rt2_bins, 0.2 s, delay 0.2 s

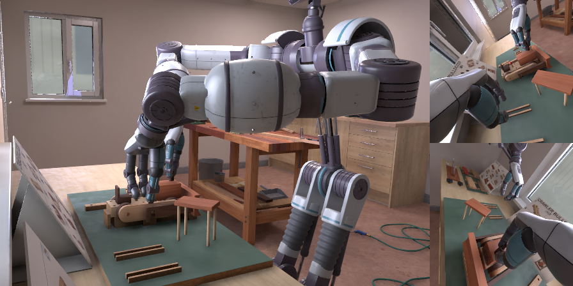R 584 -12 164, 3 6 -100, 71 70 6, 3, tips 21 41 153, 24 74 155, 9 54 88. L 752 257 186, 0 -1 -100, -20 98 -1, 25, tips 21 -36 153, 33 -81 155, 9 -81 155. Base. Camera 1010 1079 437, -46 -87 -15, -89 46 3

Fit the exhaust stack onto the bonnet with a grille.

0 128 128 128 128 128 128 243 128 127 128 128 129 128 128 128 128 94 116 123 129 128 160 135 128 134 128 128 123 128 128 123 128 128 128 128
